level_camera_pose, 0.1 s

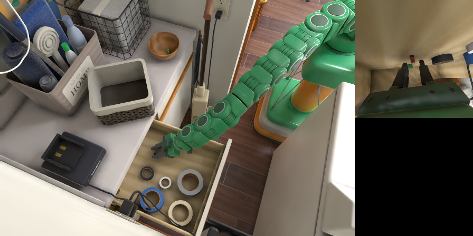R -130 1076 366, -79 61 -10, 14 1 -99, 30. Camera 1104, -2 89 45, 100 3 0
R468769341421561490514501401030

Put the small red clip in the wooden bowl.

R467770341421561490514501401030
